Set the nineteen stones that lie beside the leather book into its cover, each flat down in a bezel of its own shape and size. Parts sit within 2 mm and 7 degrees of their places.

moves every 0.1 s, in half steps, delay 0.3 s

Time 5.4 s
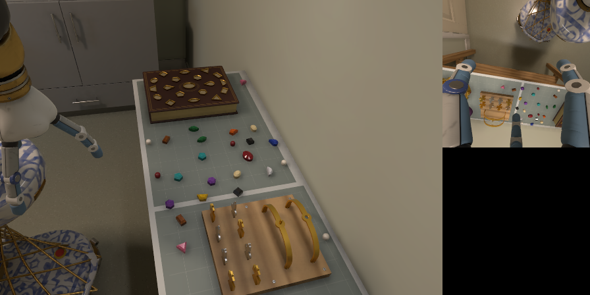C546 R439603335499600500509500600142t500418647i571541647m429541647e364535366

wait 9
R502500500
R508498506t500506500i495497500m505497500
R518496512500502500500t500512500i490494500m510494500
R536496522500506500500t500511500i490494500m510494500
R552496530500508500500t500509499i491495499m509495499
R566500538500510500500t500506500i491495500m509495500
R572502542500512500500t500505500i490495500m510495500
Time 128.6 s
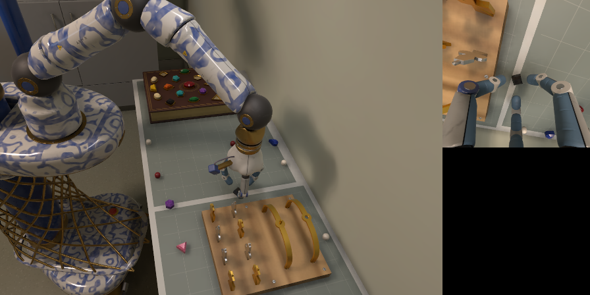C546 R528668378499600500498500600042t500471646i526515647m475514647e465570415

R498510500500502498500t500502501i497498500m503498500
R498522500t500504501i495497500m505497500
R500524500500502500500t500505500i495497500
R500520500t500506500i495497500m505497500
Rt500506500i495497500m505497500
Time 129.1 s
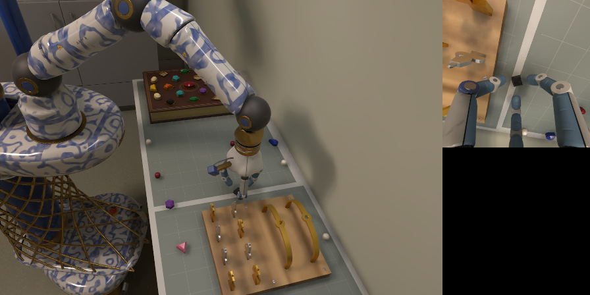C546 R527670378500600500498500600040t500472647i525514647m476514647e465570415

R500504500t500506500i495497500m505497500
Rt500506500i494497500m505497500
Rt500506500i494497500m505497500
Rt500501499i499499499m503499499
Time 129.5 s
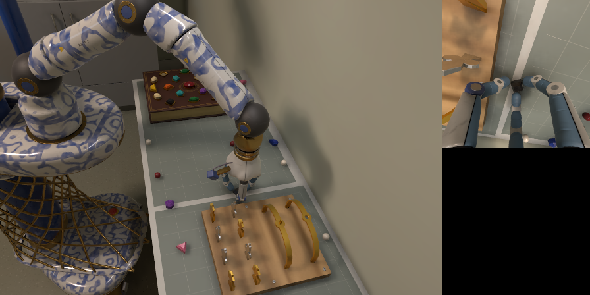C546 R527673378499600500499500600026t500479647i518510647m482510647e466572415

Rt500504498i494497497m505497497
Rt500506496i491495495m508495495
Rm507496496
R500496500t500505498i493496497m506497498
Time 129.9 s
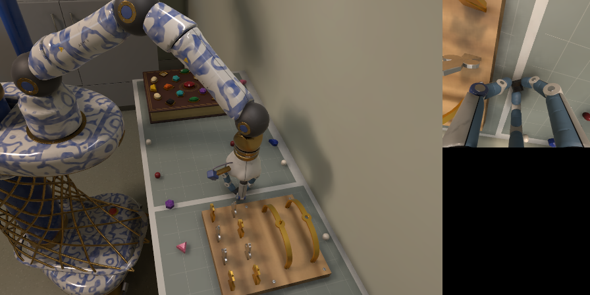C546 R527673379499600500499500600020t500482647i516509648m485509647e466572415

R498482502i495496497m504498498
R496468506t500504499
R490460518500498500500
R482456530
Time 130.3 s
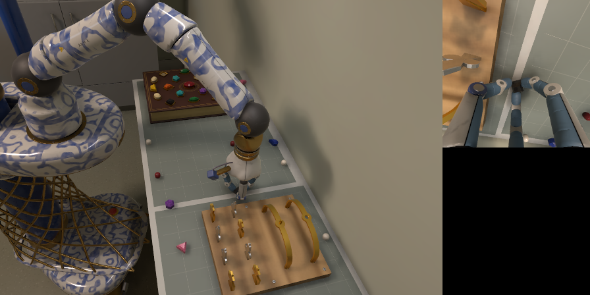C546 R527673379499600500499500600019t500483646i515509647m485509647e466572415

R472460548500496500500
R464464564t500505498m505497498e462454542
R459470578500496502500i494496497m506497497
R453474588500494502500t500506497i493495497m507496497
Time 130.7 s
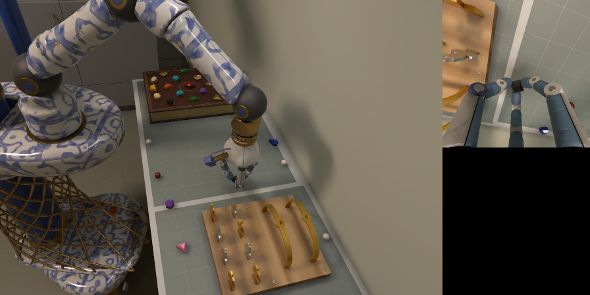C546 R525664383500600500498500600019t500482647i515509647m485509646e462566417

R445478598500494502500
R441480606500494502500
R441486610500494502500
R439490610502492502500
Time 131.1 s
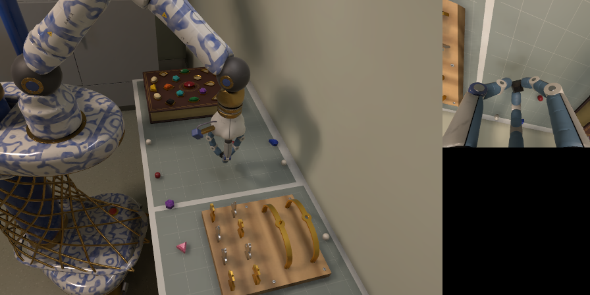C546 R515658401500600499494501600019t500483647i515509647m485508646e452555427

R439492610502492502500e440472532
R439492610500494502500
R439494610500494502500
R439496610502494502500
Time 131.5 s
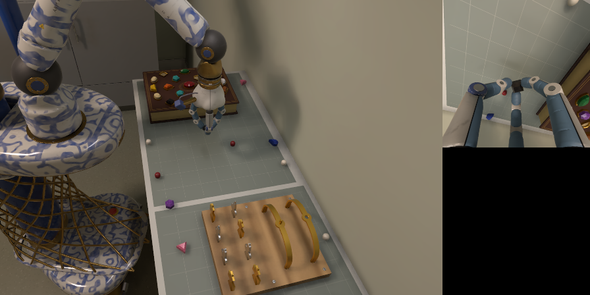C546 R503655424500600500489500599019t500483646i515509647m485508646e438546434

R439498610502494502500
R439498610500494502500
R441498608500492500500
R441500608502492500500
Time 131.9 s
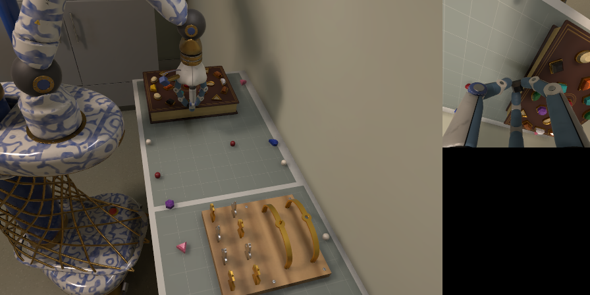C546 R489654448500600499485501599019t500483646i515509647m485508646e426542439

R441500610502494502500
R441502608502494502500e478504536
R443506602502494502500
R447506592502494500500
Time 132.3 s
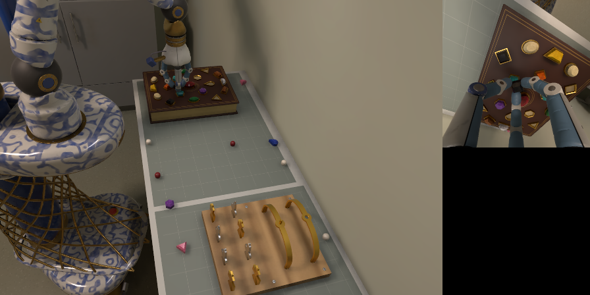C546 R477654471501600499480501598019t500483646i515509647m485508646e419541443

R462508568
R476512542i493494496m506496497
R490512520
R496508506
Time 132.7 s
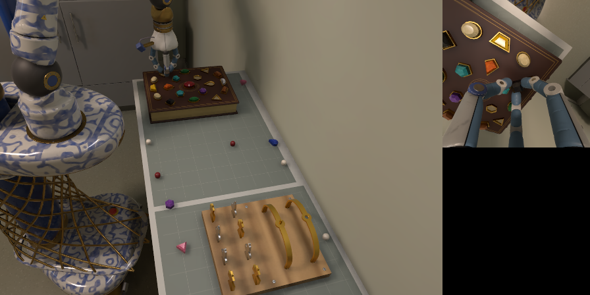C546 R465655492501600499475501597019t500483646i515509647m485508646e415542451

hold
hold
hold
R500502498
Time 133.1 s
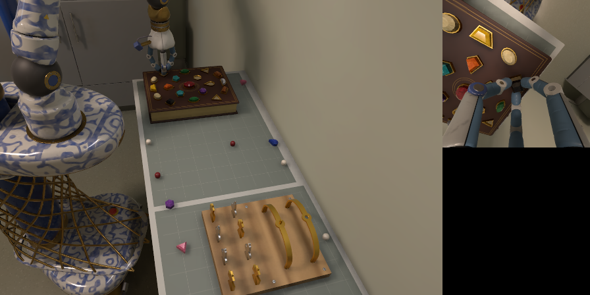C546 R463658496500600500475500597019t500482647i515508647m485508646e415543454

R500506498
R500508500500502500500
R500508500
R500506500
R500506500
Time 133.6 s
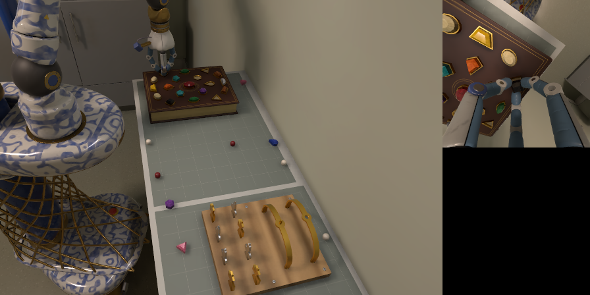C546 R463658496500600500475500597019t500482647i515508647m485508646e416543454

R500506500
hold
hold
hold
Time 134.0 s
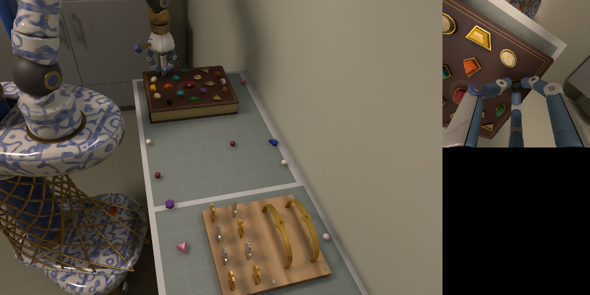C546 R463660496500600500476500597019t500482647i515508647m485508646e416544455

R500502500t500503499i497497499m503498499
Rt500499500i499500500m501500500
Ri501500500m499501500
R500500500t500498500i501501500m498501500
R500496500t500498500i502501500m498501500
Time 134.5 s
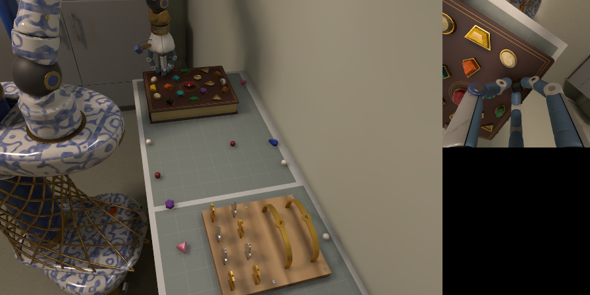C546 R463660496500600500476500597019t500482647i516509647m485508646e416544455

R502492498t500497500i502501500m497501500
R502482492t500492500i507504499m493504500
R504474482t500492500i507504499m492505500
R508474450500504500500i506504500m494504500
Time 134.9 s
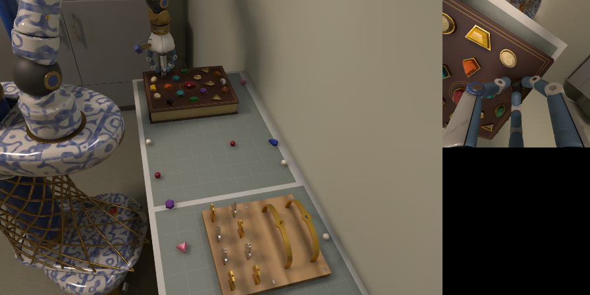C546 R463660496500600500476500597023t500480647i517510647m483509647e416544455

R513480418500510500500
R517486392500512500500
R519490380498514500500
R519494374498514500500
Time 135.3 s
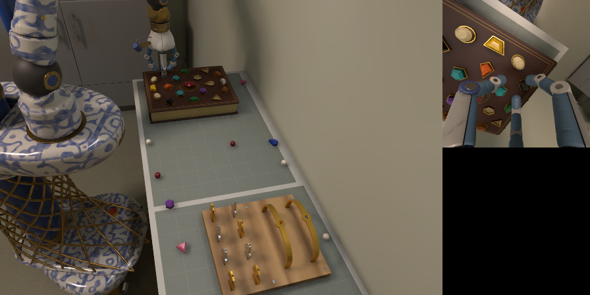C546 R464655489501600500478500598040t500472647i524514647m476514646e415541450

R519498374498514502500
R521500374498514502500
R521502374498516500500
R521502374498516500500
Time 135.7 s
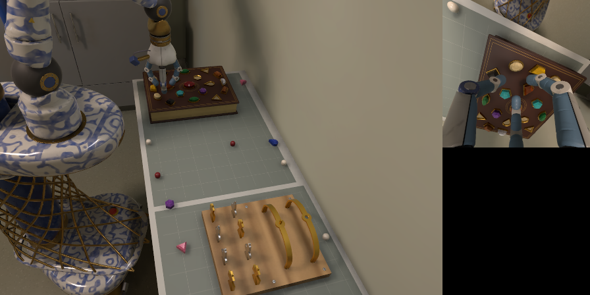C546 R468653463500600501488499599041t500471647i525514647m475514647e412537437

R521502372498514500500
R521504372498514500500
R521506372496514500500e524506496
R521506372496514500500e536510502
